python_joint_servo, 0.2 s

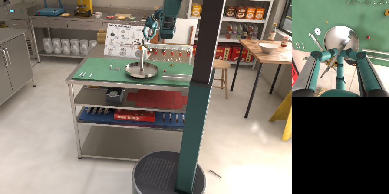R joints 71 35 80 44 -86 129, 353 -462 1077, 20 0 -98, -96 18 -20, 3, tips 0 -15 152, 6 4 148, -6 4 148. Torso joints 835. Base. Camera -189 1199 1558, 27 -83 -49, -94 -33 4
arm.servo_j([1.232, 0.613, 1.395, 0.764, -1.504, 2.260])
arm.gripper.move(0.003)
arm.move_thumb(0.000, -0.015, 0.152)
arm.move_index(0.006, 0.004, 0.148)
arm.move_middle(-0.006, 0.004, 0.148)
torso.move(0.835)
base.move(0.000, 0.000, 0.000)

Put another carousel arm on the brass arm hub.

arm.servo_j([1.231, 0.610, 1.385, 0.764, -1.494, 2.250])
arm.gripper.move(0.000)
arm.move_thumb(0.000, 0.000, 0.143)
arm.move_index(-0.006, -0.003, 0.140)
arm.move_middle(0.006, -0.004, 0.140)
